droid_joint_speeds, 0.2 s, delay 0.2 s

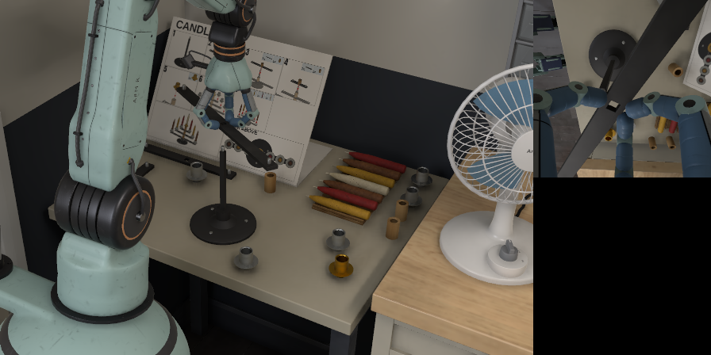R joints -3 1 114 1 56 32, 368 23 223, -3 2 -100, 87 -49 -4, 18, tips 0 -26 133, 7 9 130, -10 9 130. Torso joints 222. Base. Camera -848 -716 1039, 74 39 -55, 48 -88 2

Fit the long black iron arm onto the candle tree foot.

[0.03, -0.10, 0.14, 0.02, -0.09, -0.74, 0.98, 0.000, 0.000, -0.006, 0.000, 0.000, 0.000, -0.001, 0.004, 0.006, 0.000, 0.000, 0.000, 0.00]
